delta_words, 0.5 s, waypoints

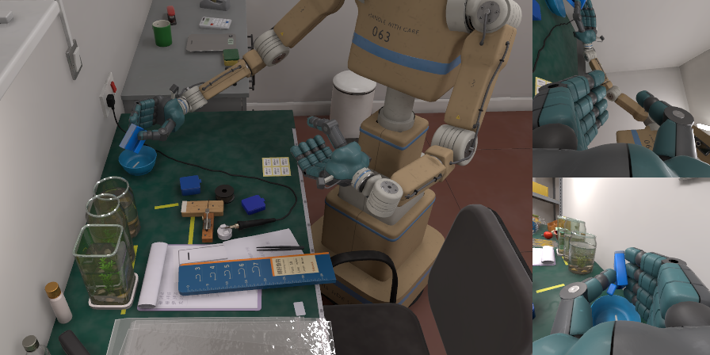R -404 927 1319, -57 -6 -82, -79 -25 57, 12, tips 0 -21 178, 43 16 183, 14 16 183, -14 16 183, -43 16 183. L 125 795 1106, -62 -14 78, 11 -99 -8, 56, tips 0 42 181, 43 -39 183, 14 -39 183, -14 -39 183, -43 -39 183. Camera 1075, 0 65 76, 100 0 0

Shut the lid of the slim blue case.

R right 40 up 40 near 10 tipaway 6 ccw 11 tipleft 17 close 12t500515495i500491496m500490496r500490496l500491496 L left 30 down 5 near 15 tipnear 22 cw 4 tipleft 16 open 1t500500500i500500500r500499500
